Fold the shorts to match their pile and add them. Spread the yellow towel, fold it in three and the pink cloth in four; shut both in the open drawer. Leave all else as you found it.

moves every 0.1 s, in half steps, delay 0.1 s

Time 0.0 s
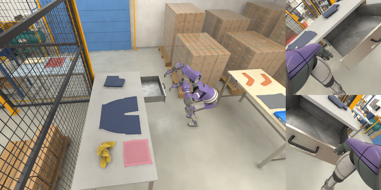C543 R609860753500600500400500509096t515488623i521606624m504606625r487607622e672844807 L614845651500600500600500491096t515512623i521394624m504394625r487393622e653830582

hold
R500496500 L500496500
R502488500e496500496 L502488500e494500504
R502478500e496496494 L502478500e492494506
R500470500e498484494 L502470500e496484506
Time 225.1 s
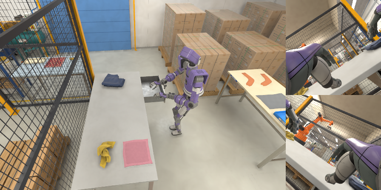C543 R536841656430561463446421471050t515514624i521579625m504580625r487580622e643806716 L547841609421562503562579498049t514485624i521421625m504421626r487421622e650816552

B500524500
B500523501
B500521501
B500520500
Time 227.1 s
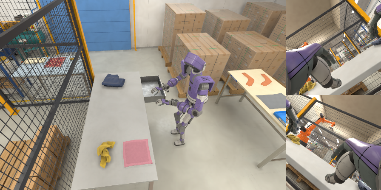C543 R540841626431561462446421471050t515514624i521579625m504580625r487580622e647806686 L551841580421562503562579498049t514485624i521421625m504421626r487421622e655816523

B506510500
B509514499
B511517499
B513520500
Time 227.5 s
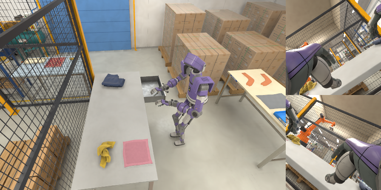C543 R538841622430561462446421471050t515514624i521579625m504580625r487580622e645806682 L549841576421562503562579498049t514485624i521421625m504421626r487421622e652816519

B515523500
B517526499
B518528499
B520530500
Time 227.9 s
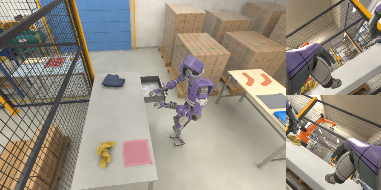C543 R533841612430561463446421471050t515514624i521579625m504580625r487580622e640806672 L544841565421562503562579498049t514485624i521421625m504421626r487421622e647816508

B522533500
B522534499
B523536499
B524538499
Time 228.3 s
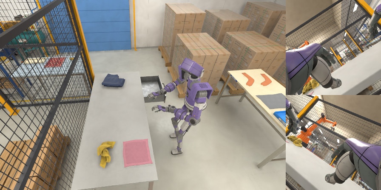C543 R526841597430561463446421471050t515514624i521579625m504580625r487580622e633806657 L537841550421562503562579498049t514485624i521421625m504421626r487421622e640816493

B525538499
B525538499
B525539500
B526539500
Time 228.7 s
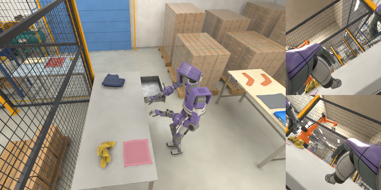C543 R518841579430561463446421471050t515514624i521579625m504580625r487580622e624806639 L528841533421562503562579498049t514485624i521421625m504421626r487421622e631816475

B525538499
B525538499
B524537499
B523535499
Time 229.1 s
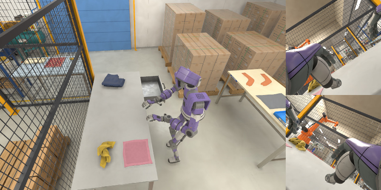C543 R509841561430561463446421471050t515514624i521579625m504580625r487580622e616806620 L519841514421562503562579497049t514485624i521421625m504421626r487421622e622816457

B521533500
B520531500
B519529499
B518527499
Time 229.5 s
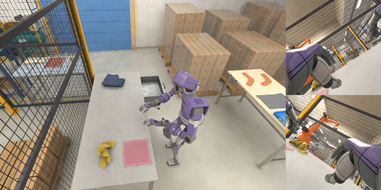C543 R501841545430561463446421471050t515514624i521579625m504580625r487580622e608806605 L512841499421562503562579497049t514485624i521421625m504421626r487421622e615816441

B516524500
B513521500
B512518500
B510514500
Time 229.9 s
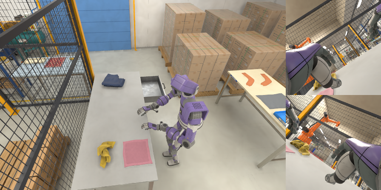C543 R496841534430561463446421471050t515514624i521579625m504580625r487580622e603806593 L506841487421562504562579497049t514485624i521421625m504421626r487421622e609816430

B507511500
B505508499
B503505499
hold
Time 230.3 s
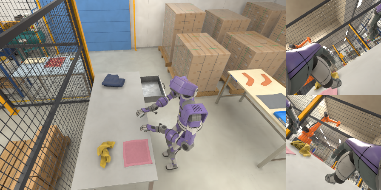C543 R493841528430561463446421471050t515514624i521579625m504580625r487580622e600806588 L503841482421562504562579497049t514485624i521421625m504421626r487421622e606816424

hold
hold
E493499
E471494
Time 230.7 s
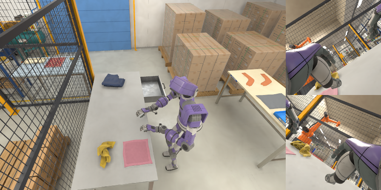C543 R493841528430561463446421471050t515514624i521579625m504580625r487580622e600806587 L503841482421562504562579497049t514485624i521421625m504421626r487421622e606816424

E441487
E416482
E411480
E428484
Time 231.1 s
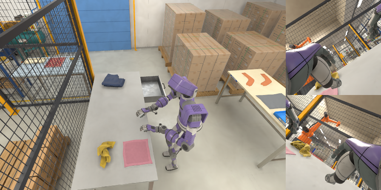C543 R493841528430561463446421471050t515514624i521579625m504580625r487580622e600806587 L503841482421562504562579497049t514485624i521421625m504421626r487421622e606816424

hold
hold
hold
hold
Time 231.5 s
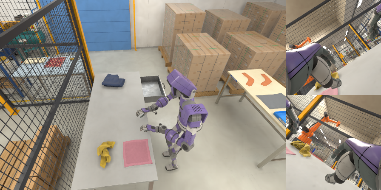C543 R493841528430561463446421471050t515514624i521579625m504580625r487580622e600806587 L503841482421562504562579497049t514485624i521421625m504421626r487421622e606816424

hold
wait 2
R497498495500500498500 L496494489499502498500
R494494488503500495500t500499500 L491488477499502494500t501501500i500499500m500499500r500499500
R490488481506498491500 L484482461500504490500
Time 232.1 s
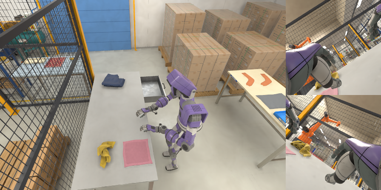C543 R493841528431562463445421471050t515514624i521579625m504580625r487580622e600806587 L503840481422562504562578496049t514485624i521421625m504421626r487421622e606816423

R487484475507498487500i500501500m500501500r500501500 L481478450499506487500t500502500i500498500m500499500r500498500
R484482470508498485500t500499500 L475470439497506485500i500499500
R483482467510498484500r500501500 L473466430496508483500i500499500m500499500e471458423
R483482465510498482500 L473466430496508483500e462448417
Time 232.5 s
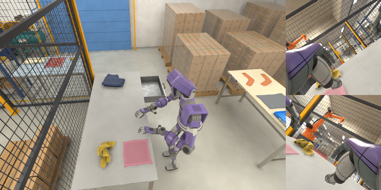C543 R490838523437569466439428467051t515514624i521580625m504580625r487581622e599810582 L499836470428569506569572493052t515487624i521420625m504420626r487419622e604812413

R481480465510500482500t500499500i500501500m500501500r500501500 L473466430496508481500t500501500i500499500m500499500r500499500e461440419
R481480465510500482500 L473466430496508481500e462432424
R483480465510498484500t500498500i500502500m500502500r501502500 L471466430498508481500t500501500i500498500m500499500r500499500e465426430
R483482465510498484500 L471468430498508481500t500501500i500499500e468422435
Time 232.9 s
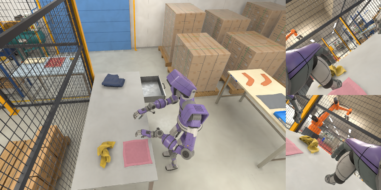C543 R487834515447580471430440461053t515513624i521581625m504581625r487581622e595815570 L493828455439579507577562486054t515488624i521419625m504419626r487418622e596799395

R481480465510498482500 L472468428496508481500t500502500i500499500m500498500r500499500e469418439
R481480465510498482500r500501500 L472466428496506481500i500499500e473416449
R481482465510498482500t500499500i500501500m500501500 L471466430498506481500r500499500e477418458
R481480465510498482500 L471464430498508481500e478416464
